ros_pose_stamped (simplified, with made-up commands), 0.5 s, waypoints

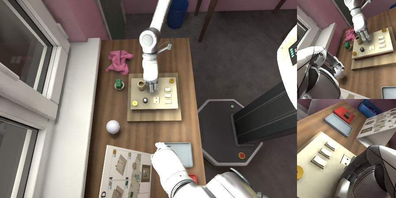R 573 -106 83, 0 0 -100, 2 100 0, 34, tips 14 25 133, 26 76 135, 7 76 135, -11 47 60. L 533 269 287, 0 0 -100, -50 86 0, 74, tips 9 10 133, 16 -112 134, 6 -47 80, -11 -43 71. Base. Camera 578 290 871, 2 -37 -93, -100 0 -3
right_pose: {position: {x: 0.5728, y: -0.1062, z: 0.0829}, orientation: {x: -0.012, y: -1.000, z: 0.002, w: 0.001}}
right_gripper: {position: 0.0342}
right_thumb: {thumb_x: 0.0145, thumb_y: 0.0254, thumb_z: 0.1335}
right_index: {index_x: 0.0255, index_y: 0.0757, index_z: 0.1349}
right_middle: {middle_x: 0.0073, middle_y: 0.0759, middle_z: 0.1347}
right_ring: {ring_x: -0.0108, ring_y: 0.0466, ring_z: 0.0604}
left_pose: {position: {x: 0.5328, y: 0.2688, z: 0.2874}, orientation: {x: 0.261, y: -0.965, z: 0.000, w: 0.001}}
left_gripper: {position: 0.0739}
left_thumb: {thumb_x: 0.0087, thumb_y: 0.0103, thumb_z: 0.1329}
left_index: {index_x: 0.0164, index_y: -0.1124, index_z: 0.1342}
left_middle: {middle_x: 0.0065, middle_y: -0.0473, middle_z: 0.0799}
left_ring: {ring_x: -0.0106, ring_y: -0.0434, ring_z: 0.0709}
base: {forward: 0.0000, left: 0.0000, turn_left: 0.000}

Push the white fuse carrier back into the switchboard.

right_pose: {position: {x: 0.5734, y: -0.1057, z: 0.0813}, orientation: {x: -0.011, y: -1.000, z: 0.001, w: 0.000}}
right_gripper: {position: 0.0480}
right_thumb: {thumb_x: 0.0131, thumb_y: 0.0171, thumb_z: 0.1338}
right_index: {index_x: 0.0257, index_y: 0.0843, index_z: 0.1352}
right_middle: {middle_x: 0.0073, middle_y: 0.0844, middle_z: 0.1349}
right_ring: {ring_x: -0.0108, ring_y: 0.0457, ring_z: 0.0629}
left_pose: {position: {x: 0.5327, y: 0.2685, z: 0.2877}, orientation: {x: 0.261, y: -0.965, z: 0.000, w: 0.001}}
left_thumb: {thumb_x: 0.0088, thumb_y: 0.0098, thumb_z: 0.1333}
left_index: {index_x: 0.0161, index_y: -0.1124, index_z: 0.1342}
left_middle: {middle_x: 0.0063, middle_y: -0.0468, middle_z: 0.0799}
left_ring: {ring_x: -0.0106, ring_y: -0.0438, ring_z: 0.0706}
base: {forward: 0.0000, left: 0.0001, turn_left: 0.000}
